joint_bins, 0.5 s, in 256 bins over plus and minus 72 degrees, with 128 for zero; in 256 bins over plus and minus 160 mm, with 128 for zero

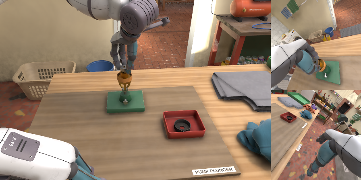R joints 114 55 -55 125 -116 98 -120, 684 -202 216, 0 0 -100, 100 0 0, 119, tips 21 -14 152, 30 130 154, 6 130 155. L joints 158 29 -130 79 110 -110 159, 795 297 188, -1 0 -100, 55 -84 -1, 23, tips 22 -36 153, 34 -78 155, 9 -80 155. Torso joints 285. Camera 812 -402 581, 3 81 -58, 100 -3 0

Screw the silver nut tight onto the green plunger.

128 128 128 128 128 128 128 255 128 128 128 128 128 128 128 128 128 123 155 152 164 73 151 52 17 128 124 127 128 130 127 127 129 128 128
